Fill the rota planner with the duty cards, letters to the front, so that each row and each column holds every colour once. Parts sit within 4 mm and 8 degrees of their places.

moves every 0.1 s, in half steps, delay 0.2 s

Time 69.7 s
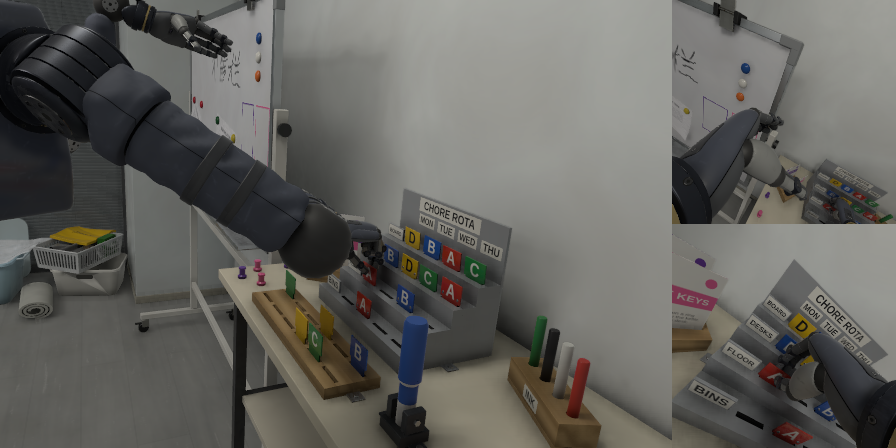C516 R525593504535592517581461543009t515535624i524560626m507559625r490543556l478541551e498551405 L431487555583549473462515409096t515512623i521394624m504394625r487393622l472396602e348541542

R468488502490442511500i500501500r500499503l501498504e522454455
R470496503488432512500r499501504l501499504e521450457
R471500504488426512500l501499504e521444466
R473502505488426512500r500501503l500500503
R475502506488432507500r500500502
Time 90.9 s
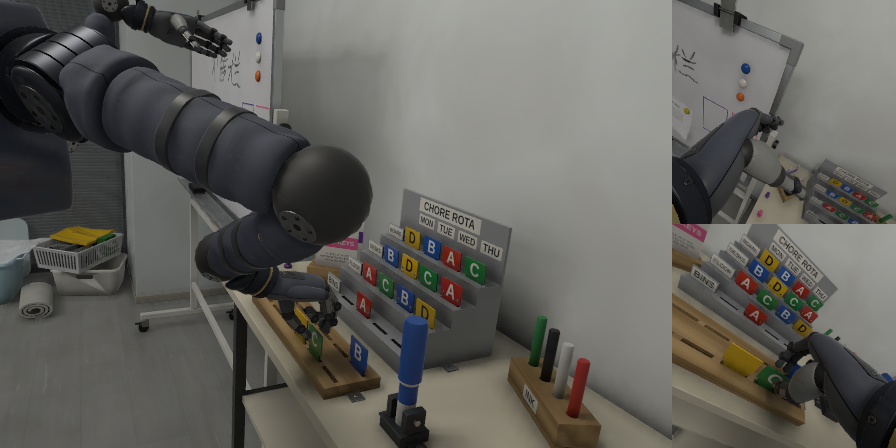C516 R499605447531594514585466540017t515531624i524563625m506563625r490540566l478539559e500530369 L431487555583549473462515409096t515512623i521394624m504394625r487393622l472396602e348541542

hold
hold
Rt500504500i500495500m500496500
hold
Rt500504500i500495500m500495500
Rt500504500i499495500m500495500
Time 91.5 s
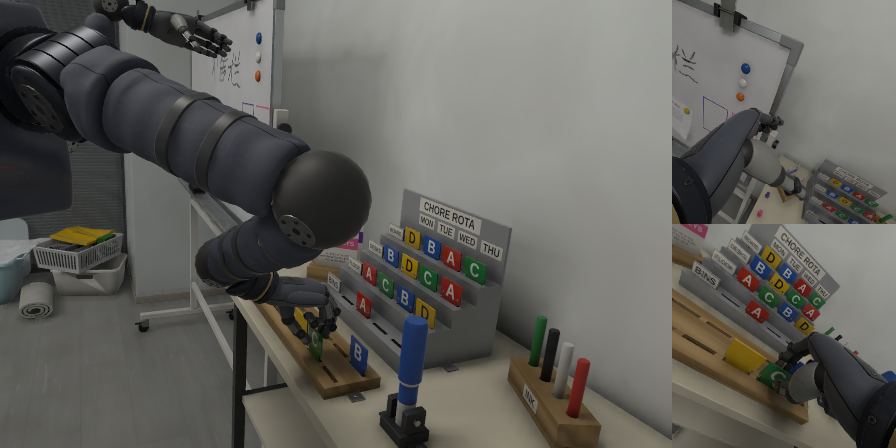C516 R499606447531594514585466540011t515534624i524560625m506560625r490540566l478539559e500531369 L431487555583549473462515409096t515512623i521394624m504394625r487393622l472396602e348541542

Ri500495500m500495500
Rt500504500i500495500m500495500
Rt500504500i500495500m500495500
Rt499500500i499498500m500499500
Rt500504498i499498498m500499498
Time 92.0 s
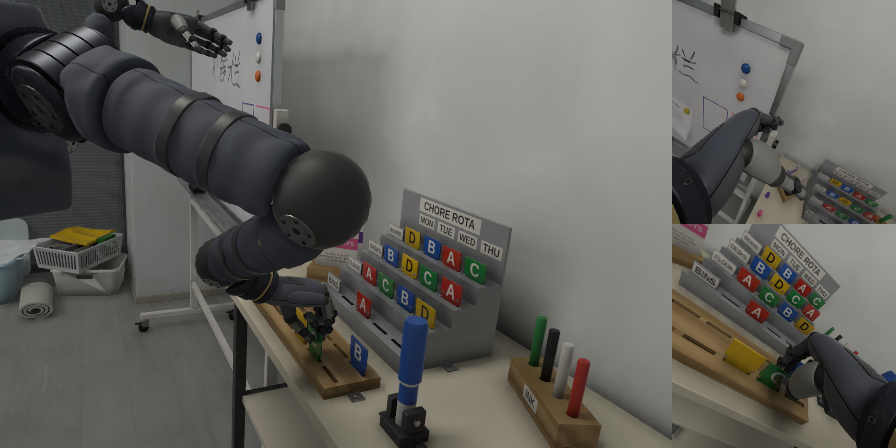C516 R499606447531594514585466540001t515538625i524553626m506553626r490540566l478539559e500531369 L431487555583549473462515409096t515512623i521394624m504394625r487393622l472396602e348541542

Rt501510496i499496497m500497497r500500497l501500498
Rt501512496i499496498m500495498
Ri499495498r500500497l501500497
R500492500m499495498r500500497
R500478500r500500497l500500498
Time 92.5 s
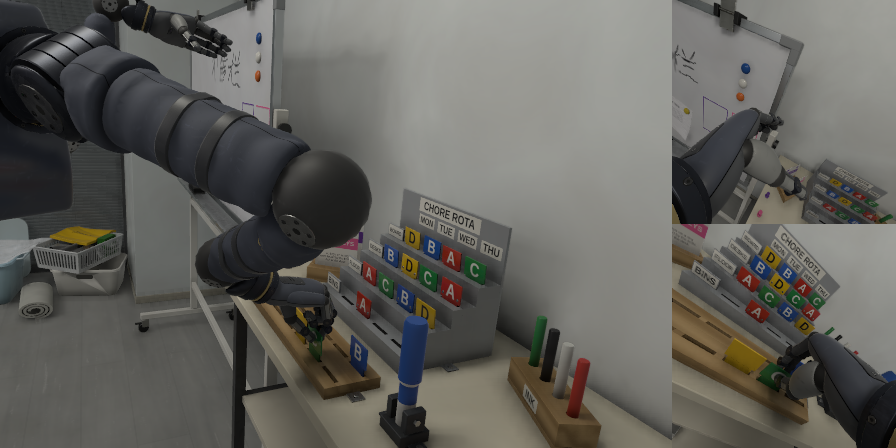C516 R499606447531594514585466540000t515539624i524553625m507553625r490540563l479539557e500531369 L431487555583549473462515409096t515512623i521394624m504394625r487393622l472396602e348541542

R499456502r500500497l500500498
R500434504
R502418514r500501497l500501498
R506410529501502498500
R508418548e514490522
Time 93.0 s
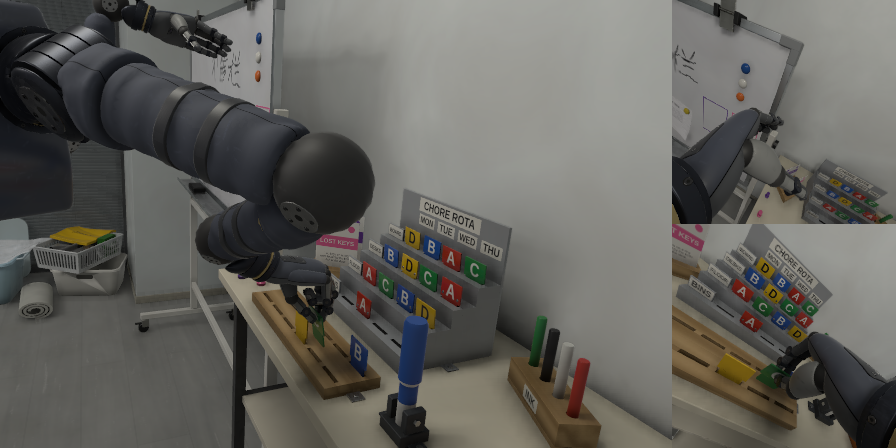C516 R500593448531594514585466540000t515539624i524552625m506553625r490540559l479540554e500525366 L431487555583549473462515409096t515512623i521394624m504394625r487393622l472396602e348541542

R512438568501500498500r500501499l500501498
R515464585
R521488596501500498500
R522506602r499501499
R521522601e508542590
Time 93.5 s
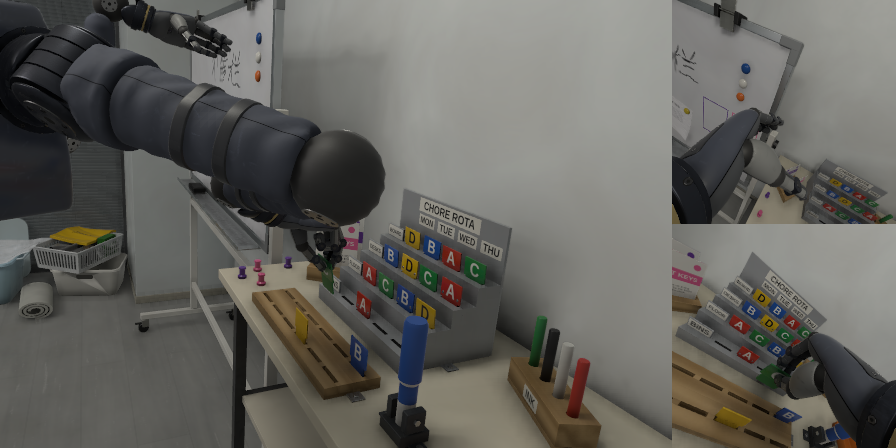C516 R503579467532594515585465539000t515539624i524552625m506553625r490541557l478541551e504529380 L431487555583549473462515409096t515512623i521394624m504394625r487393622l472396602e348541542

R521536596503500499500
R521544590504500497500
R521548577
R518548560
R517544539501500498500
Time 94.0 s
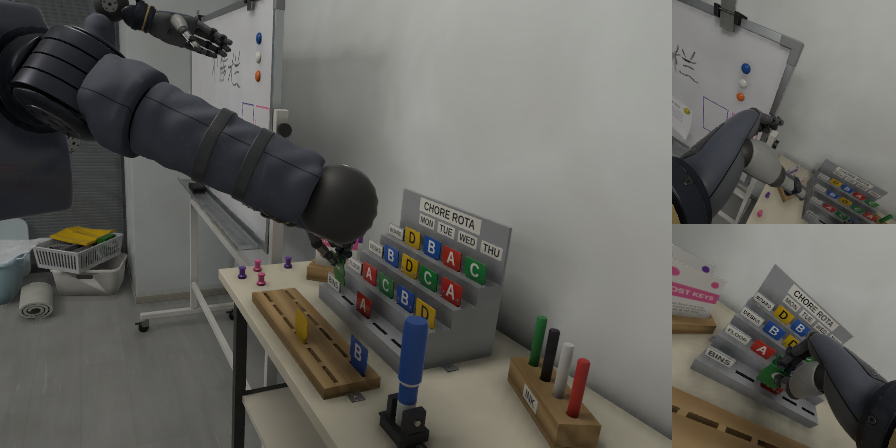C516 R509588492533593515585463539000t515539624i524552625m506553625r490542556l478541551e504540401 L431487555583549473462515409096t515512623i521394624m504394625r487393622l472396602e348541542

R514538522
R509524509
R504510502
hold
hold
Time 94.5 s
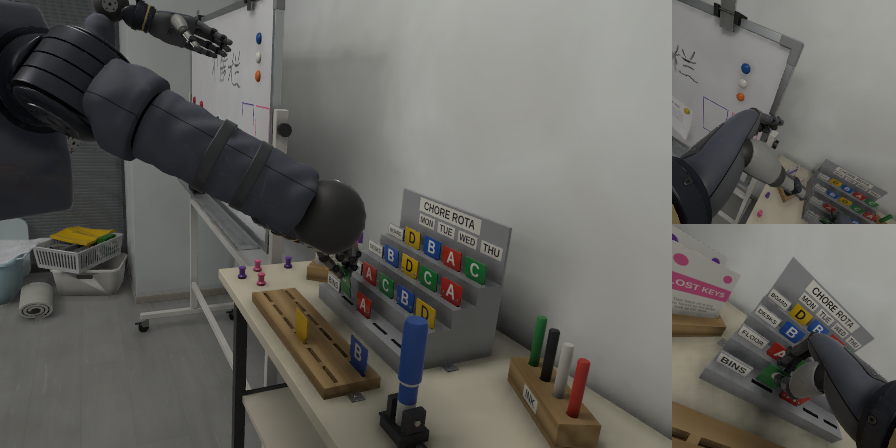C516 R512596498534593516584463539000t515539624i524552625m506553625r490542556l478541551e502545406 L431487555583549473462515409096t515512623i521394624m504394625r487393622l472396602e348541542

R502506501496500498500e502494510
R504510502493502497500e499498515
R501510503
R497512501498500499500
R500514500
